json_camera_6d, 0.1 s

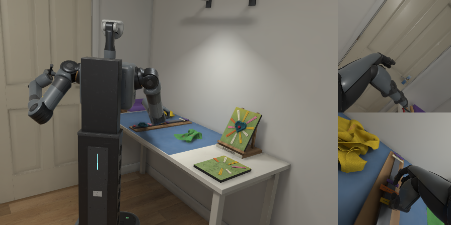R -44 61 2172, -6 96 27, 89 -7 45, 12, tips 17 26 107, 26 66 109, 6 44 75, -13 40 67. L -748 -258 1855, 41 -9 91, 88 28 -37, 96, tips 17 13 122, 29 -106 123, 6 -107 125, -18 -107 121. Camera 683, 8 -96 -27
{"right": {"position": [-0.044, 0.061, 2.172], "rotation": [-0.452, -0.265, 0.852, 0.890, -0.070, 0.451], "gripper": 0.012, "thumb": [0.017, 0.026, 0.107], "index": [0.026, 0.066, 0.109], "middle": [0.006, 0.044, 0.075], "ring": [-0.013, 0.040, 0.067]}, "left": {"position": [-0.748, -0.258, 1.855], "rotation": [0.222, -0.954, -0.201, 0.883, 0.284, -0.373], "gripper": 0.096, "thumb": [0.017, 0.013, 0.122], "index": [0.029, -0.106, 0.123], "middle": [0.006, -0.107, 0.125], "ring": [-0.018, -0.107, 0.121]}}

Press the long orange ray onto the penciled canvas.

{"right": {"position": [-0.044, 0.063, 2.172], "rotation": [-0.452, -0.266, 0.851, 0.890, -0.069, 0.451], "gripper": 0.012, "thumb": [0.017, 0.026, 0.107], "index": [0.025, 0.066, 0.109], "middle": [0.006, 0.044, 0.074], "ring": [-0.013, 0.040, 0.066]}, "left": {"position": [-0.748, -0.258, 1.855], "rotation": [0.222, -0.954, -0.202, 0.883, 0.285, -0.374], "gripper": 0.096, "thumb": [0.017, 0.013, 0.122], "index": [0.029, -0.106, 0.124], "middle": [0.006, -0.107, 0.125], "ring": [-0.018, -0.107, 0.121]}}
